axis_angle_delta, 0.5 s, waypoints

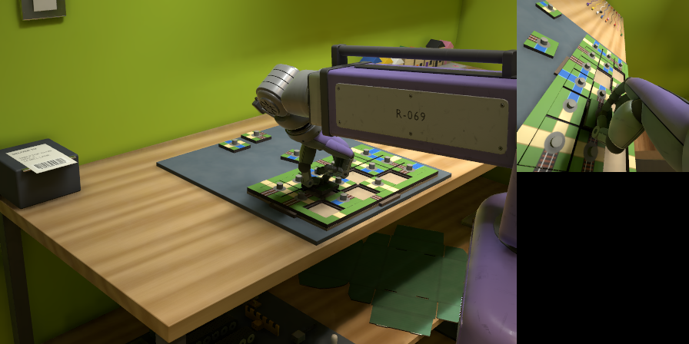R 415 -348 31, 0 0 -100, -61 -80 0, 0, tips 18 35 104, 19 58 104, 6 34 79, -8 29 71, -17 31 63. Camera 172 699 517, 30 -87 -40, -94 -35 4

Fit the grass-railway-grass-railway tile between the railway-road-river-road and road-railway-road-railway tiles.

position: -0.1 -0.1 -0.5; rotation: 0.25 0.25 -0.94 1.1; gripper: 0.0; thumb: 0.0 0.0 0.0; index: 0.0 -0.2 -0.1; middle: 0.0 0.0 0.0; ring: 0.0 0.0 -0.2; little: 0.1 0.0 0.1
